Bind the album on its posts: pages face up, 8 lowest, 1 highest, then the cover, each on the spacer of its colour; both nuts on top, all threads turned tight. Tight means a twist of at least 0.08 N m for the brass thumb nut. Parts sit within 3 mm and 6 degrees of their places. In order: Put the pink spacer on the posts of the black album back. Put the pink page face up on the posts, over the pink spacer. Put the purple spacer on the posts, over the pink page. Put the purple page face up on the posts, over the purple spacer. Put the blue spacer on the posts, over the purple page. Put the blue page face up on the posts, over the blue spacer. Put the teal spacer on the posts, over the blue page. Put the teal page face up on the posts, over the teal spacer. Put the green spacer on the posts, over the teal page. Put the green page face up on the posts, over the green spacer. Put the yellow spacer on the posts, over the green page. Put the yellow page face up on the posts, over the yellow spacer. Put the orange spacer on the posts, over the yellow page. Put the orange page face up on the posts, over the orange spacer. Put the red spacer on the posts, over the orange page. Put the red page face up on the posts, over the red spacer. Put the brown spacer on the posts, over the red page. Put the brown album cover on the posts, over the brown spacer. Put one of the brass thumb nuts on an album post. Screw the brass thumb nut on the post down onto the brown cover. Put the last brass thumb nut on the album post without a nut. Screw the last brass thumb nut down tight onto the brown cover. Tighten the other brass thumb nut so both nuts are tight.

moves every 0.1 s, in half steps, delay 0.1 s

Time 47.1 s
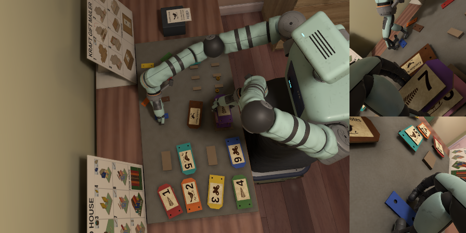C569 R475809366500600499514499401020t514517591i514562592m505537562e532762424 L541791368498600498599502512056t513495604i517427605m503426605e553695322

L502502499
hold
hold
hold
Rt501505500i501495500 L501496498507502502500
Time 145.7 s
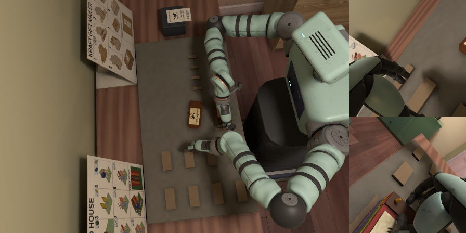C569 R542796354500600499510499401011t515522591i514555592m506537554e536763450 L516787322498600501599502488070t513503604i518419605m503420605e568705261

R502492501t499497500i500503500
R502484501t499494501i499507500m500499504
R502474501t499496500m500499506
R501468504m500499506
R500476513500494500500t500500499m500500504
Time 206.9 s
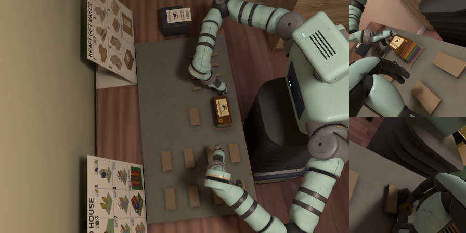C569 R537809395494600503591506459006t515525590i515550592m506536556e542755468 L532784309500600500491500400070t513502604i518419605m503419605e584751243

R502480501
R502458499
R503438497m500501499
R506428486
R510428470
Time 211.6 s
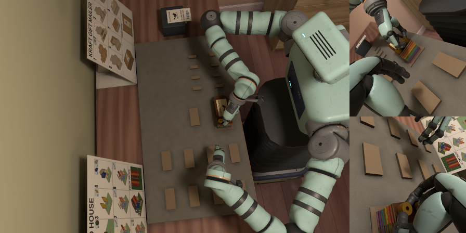C569 R546794355503600501427503432006t515525590i515550591m506537553e529742437 L532784309500600500491500400070t513502604i518419605m503419605e584751243

R501498502501536502500
R501496502502512501500
hold
hold
R502498501500490500500t501505498i501496498m500500499
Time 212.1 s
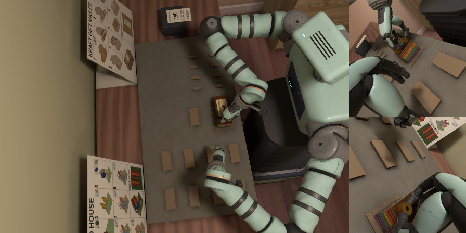C569 R546794355502600501409502459006t515525590i515550592m506537553e528736427 L532784309500600500491500400070t513502604i518419605m503419605e584751243

R504496501500476500500t500502499i500499499m500500499
R504496501502452499500t500499500i500501500m500500501
R502498501502426499500t500498500i500501500m500500501
R502498501503404497500t500497500i500501500e515544581
R502498501503392497500t500497500i500502499
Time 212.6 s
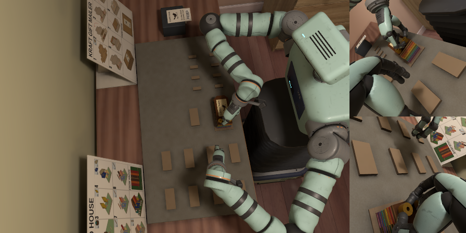C569 R546794355502600503429504429008t515524590i515552592m506537554e529742437 L532784309500600500491500400070t513502604i518419605m503419605e584751243

R502498501501388498500
R502496499502386499500t500501500
R502496499502386499500t500501500
R502496499502386499500e494518466
R502496499502386501500i500501500m500499504
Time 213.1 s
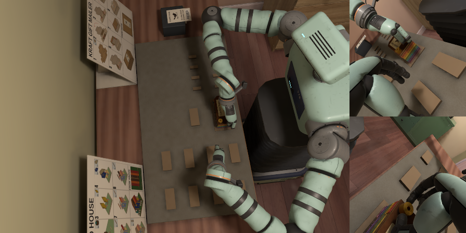C569 R546794355498600507527508404011t515523590i515554591m506537554e530745446 L532784309500600500491500400070t513502604i518419605m503419605e584751243

R504498499502388501500m500500505
R504496501501404502500m500500505
R505496503501428502500m500500505
R505498503501460502500
R502498501501486502500
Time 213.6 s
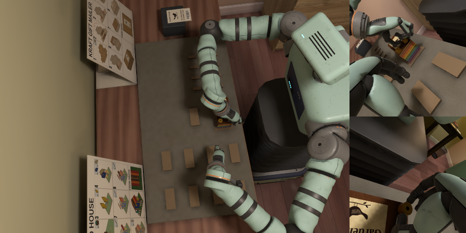C569 R546794355491600503593509464011t515523590i515555591m506537560e528748431 L532784309500600500491500400070t513502604i518419605m503419605e584751243

hold
hold
R503498503t500503500i500498500m500500501
Rt500505500i500496500
R501498504500506500500
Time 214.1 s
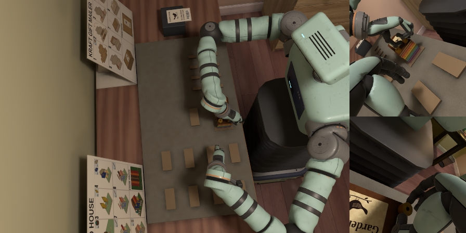C569 R547794355490599503595510470009t515524590i515554591m506537562e528747430 L532784309500600500491500400070t513502604i518419605m503419605e584751243

R501496504500516500500t500499500i501496501
R501496504500538500500i500500501
R501498502500560500500t500501499i500498499m500500499
R501498502500580500500t500505498i500496497m500500497
R499498502500594500500t501506498i501494497
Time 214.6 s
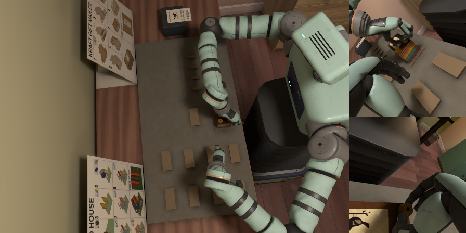C569 R546794355492599507578511438007t514524590i515552592m506537562e529747435 L532784309500600500491500400070t513502604i518419605m503419605e584751243

R499498502498598501500t501505498m500500497
R501498504498598501500t501506498i501493497m500500497e506482534
R501498504500598500500
R501498504500598500500m500500497
R501498504500600500500
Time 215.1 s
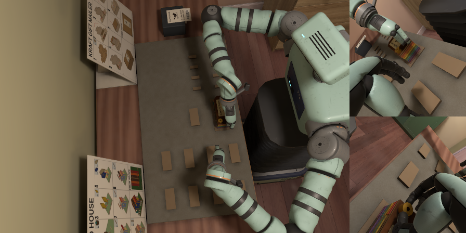C569 R546794355501599511497511401006t515525590i515552592m506537557e530742445 L532784309500600500491500400070t513502604i518419605m503419605e584751243

R501498504501600502500e491486465
R501498504501600502500m500500498
R503498503501596502500
R503496503501582502500
R503496503501562502500m500501498
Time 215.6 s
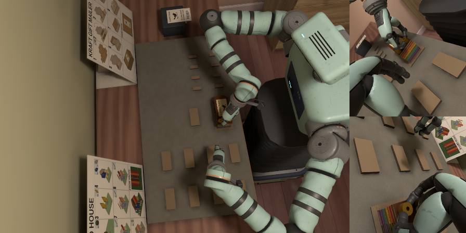C569 R546794355509599506419510442006t515525590i515552592m506537554e528735434 L532784309500600500491500400070t513502604i518419605m503419605e584751243

R501498502501536502500
R501498502
hold
hold
R501498504500490500500t500503499i500497499
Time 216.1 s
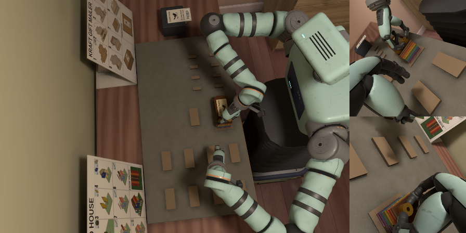C569 R546794355509600504408510461007t514525590i515552592m506538553e528729426 L532784309500600500491500400070t513502604i518419605m503419605e584751243

R501498504500478500500t500501500i500501500
R502498501500452500500t500499500
R502498501502424499500t500498500i500502500
R501498502502404499500t500497500i500502500
R502498501499390498500
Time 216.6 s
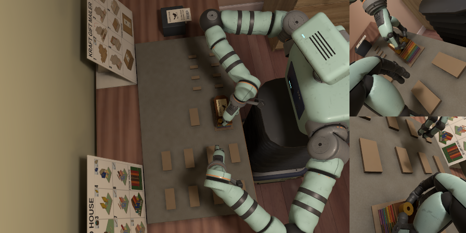C569 R546794355507599509435511425009t514524590i515554592m506538553e528735435 L532784309500600500491500400070t513502604i518419605m503419605e584751243

R502498501498386499500t499500500
R502496499498384499500t500501500
R501496498499386498500e501524498
R501496498498386501500
R504498501498384501500i500501500m500500502
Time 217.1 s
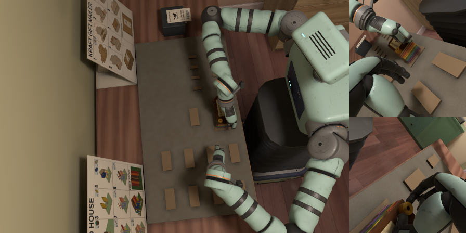C569 R546794355497599510535511407010t514523591i515555592m506538553e530742444 L532784309500600500491500400070t513502604i518419605m503419605e584751243

R504498501500386500500m500499505
R504496501499404498500m500498506
R504496501500426500500t500499500m500499506
R505496503500458500500m500500505
hold
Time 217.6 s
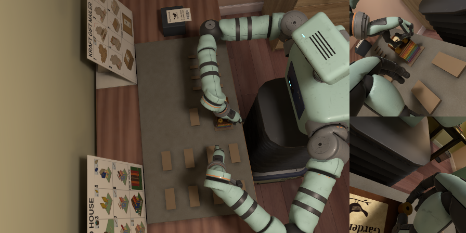C569 R546794355491600503594510467010t514523591i515556592m506536560e528746431 L532784309500600500491500400070t513502604i518419605m503419605e584751243

R503498503
hold
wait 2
R501498502t500505500i500494500
hold
R501498502501506502500i500494500
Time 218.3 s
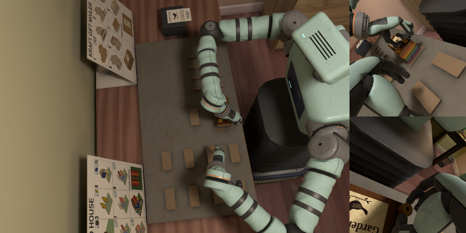C569 R547794355491600503595510469009t514524591i515555592m506536562e528746430 L532784309500600500491500400070t513502604i518419605m503419605e584751243

R501496502501516502500t500499500i500499499
R501498502498538501500t501501498i501496497
R501498502498560501500t501504497i501494496m500500497
R499498502500580500500t501506497i501494497
R499498502500594500500t501506498i501493497
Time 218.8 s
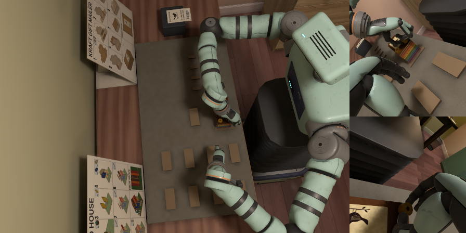C569 R546794355491599506582510444007t514525590i515552592m506536561e529746435 L532784309500600500491500400070t513502604i518419605m503419605e584751243

R499496504498598501500m500500497
R501496504498598501500e504478534
R501498504500600500500m500500497
R501498504500600500500
R501496504500598500500m500500497
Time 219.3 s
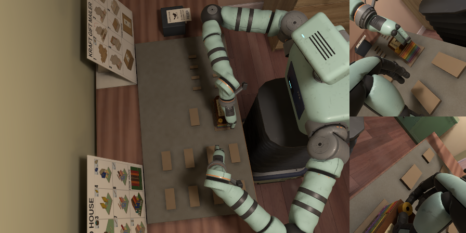C569 R546794355499599511506511401006t514525590i515551592m506537557e530740445 L532784309500600500491500400070t513502604i518419605m503419605e584751243

R503496503498598501500e494488466
R503496503499600502500
R503496503501598502500
R502496501501582502500m500501499
R502496501501564502500
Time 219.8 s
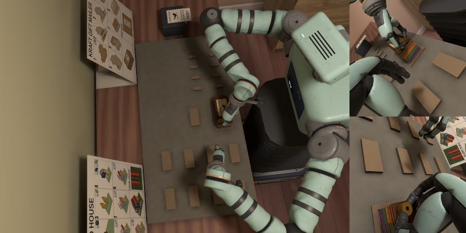C569 R546794356508599506424510436006t515525590i515551592m506537554e528733434 L532784309500600500491500400070t513502604i518419605m503419605e584751243

R502496501501536502500
hold
R501498504
R501498504500502500500
hold
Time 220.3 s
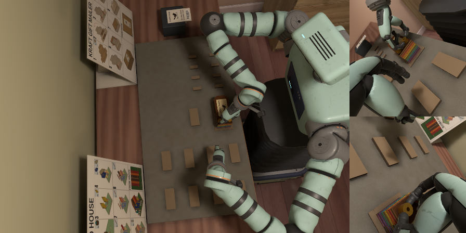C569 R546794355508600504409509461007t514525590i515552592m506538553e528728425 L532784309500600500491500400070t513502604i518419605m503419605e584751243

hold
R501498504500492500500t501504498i501495497
R503498503500476500500t500501499i500498499
R502498501500450500500t500499500i500501500
R502498501500426500500t500498500i500502500
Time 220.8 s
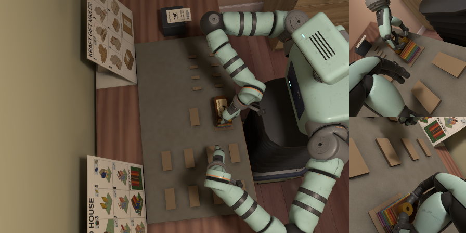C569 R546794355508600505412509453007t514525590i515552592m506538553e528729428 L532784309500600500491500400070t513502604i518419605m503419605e584751243

R502498501499406498500i500502500
R502498501499392498500t499497500i500502500
R502496501500384500500t500499500i500502500
R502496499500384500500e505516522
R501496498499386498500t500501500
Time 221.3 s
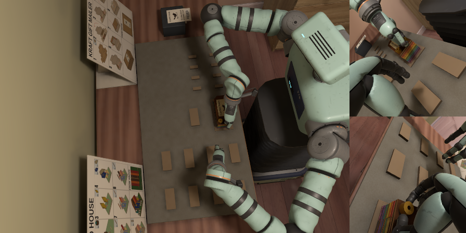C569 R546795356501599511483511402012t513522590i515555592m506538553e530738444 L532784309500600500491500400070t513502604i518419605m503419605e584751243

R502498499499386498500i500501500m500499502
R502496499498384501500m500500505
R504496501498388501500t501500500i500500499m500500505
R506496500500404500500m500500505
R504496501500426500500m499500505
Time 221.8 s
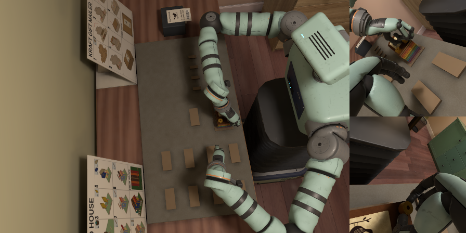C569 R546794355492599506578510438011t514523590i515556592m506537557e528744437 L532784309500600500491500400070t513502604i518419605m503419605e584751243

R502498501500458500500
R503498503m500500502
hold
Rm500500501
hold
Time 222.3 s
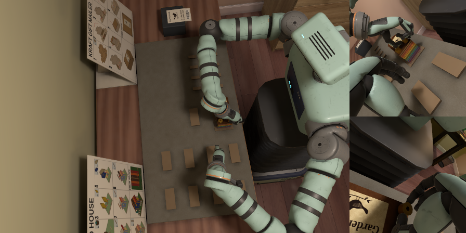C569 R546794355490600503595510470011t514523590i515556591m505537562e528744430 L532784309500600500491500400070t513502604i518419605m503419605e584751243

hold
Rt500505500i500495500
hold
Ri500495500
Rt500498500i500499500
Rt500501499i500498499m500500499
Rt501504498i501496498m500500497
Rt501506497i501494497
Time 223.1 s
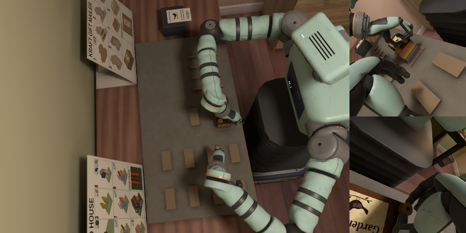C569 R547794355490599503595510469007t514525591i515552592m505537562e528744430 L532784309500600500491500400070t513502604i518419605m503419605e584751243

Rm500500497
R502498501500502500500t501506498i501493497m500500497
R501496502500508500500
R501496502500526500500m500500497
R501498502500550500500i501494497
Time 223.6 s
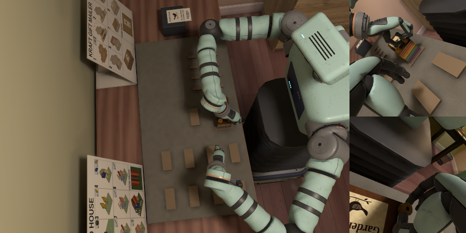C569 R546794355491600504593510464006t515526590i515552592m505537557e528744430 L532784309500600500491500400070t513502604i518419605m503419605e584751243

R501498504501572502500
R499498504501588502500m500500498
R499498504498596501500
R501498504498598501500e508476539
R501498504500598500500m500501498
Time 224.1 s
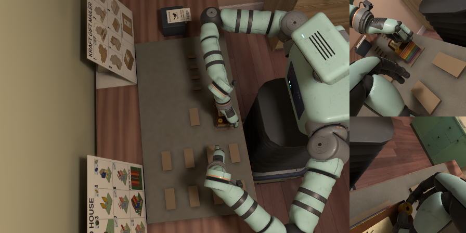C569 R546794355495599510542511410006t515526590i515552591m505537554e529741442 L532784309500600500491500400070t513502604i518419605m503419605e584751243

R501498504500598500500
R501498504498600501500
R501498504498600501500
R501498504501600502500
R503498503501600502500
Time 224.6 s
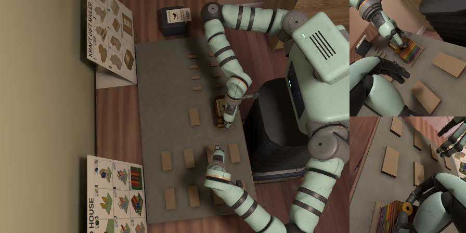C569 R546794355505599509452510413007t515526590i515552591m505538552e529734442 L532784309500600500491500400070t513502604i518419605m503419605e584751243

R503496503501590502500
R503496503501574502500
R502496501501550502500
R502496501501522502500
R501498504
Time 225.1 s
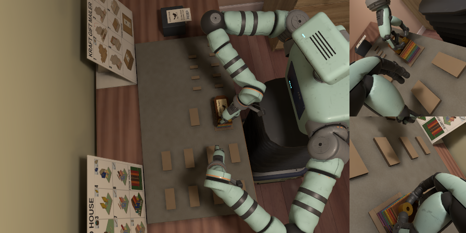C569 R547794355509600504409510460007t514526590i515552592m505538552e528725425 L532784309500600500491500400070t513502604i518419605m503419605e584751243

R501498504
hold
R501498504500496500500t501503499i501497499
R501498504500486500500t499500500i500499500
R502498501500464500500t500499500i500501500
R502498501499438498500t500498500i500502500
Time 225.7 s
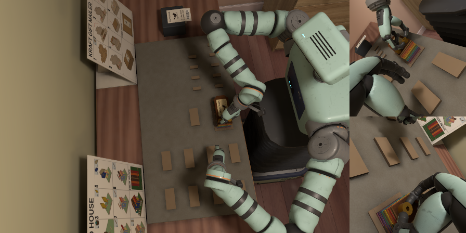C569 R546794355508600504411509456007t514525591i515552592m505538552e528726426 L532784309500600500491500400070t513502604i518419605m503419605e584751243

R502498501499414498500t500497500i500503499
R502498501500396500500i500502500
R502498499500388500500t500499500e509530556
R502498499499386498500t500501500i500501500
R502496499499386498500t500501500i499501500m500499504
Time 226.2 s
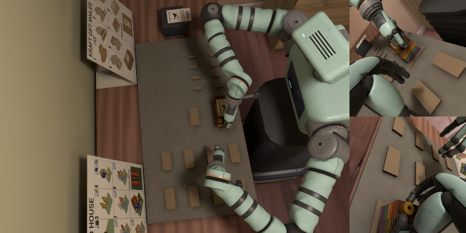C569 R546795355502599511472511405012t514522591i515555592m505538552e529735443 L532784309500600500491500400070t513502604i518419605m503419605e584751243

R501494498498386499500m500500505
R504496499498384499500m500500505
R504498501500384500500m500500505
R504496501500394500500m500499504
R504496501499412498500m500499504
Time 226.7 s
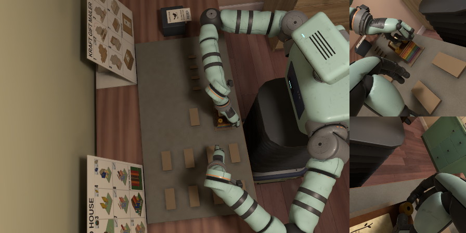C569 R546795355492599508572511431011t514523591i514556592m505537558e528741438 L532784309500600500491500400070t513502604i518419605m503419605e584751243

R504496501500442500500
R502498501501476502500
R501498504
R501498504500500500500
hold
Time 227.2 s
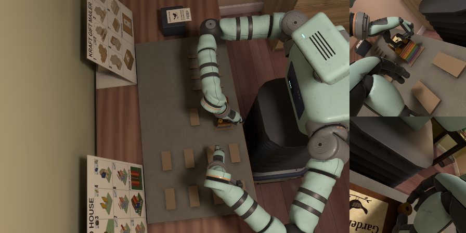C569 R547794355490599503595510470010t514523591i514556592m505536562e528742430 L532784309500600500491500400070t513502604i518419605m503419605e584751243

hold
Rt501505500i501495500
hold
R503496503498506501500i501494500
R503498503498516501500t500498500i500498500
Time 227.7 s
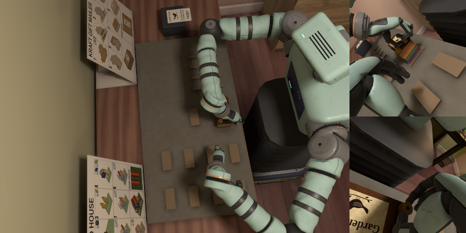C569 R546794355491600503595510469006t514526591i515553592m505536562e528742430 L532784309500600500491500400070t513502604i518419605m503419605e584751243

R502498501500538500500t500500498i500498498
R501498502500560500500t501504497i501496497m500500498
R499498502500580500500t501506497i501495497m500500497
R499498504500594500500
R501496504500598500500t501506498i501494498m500500497
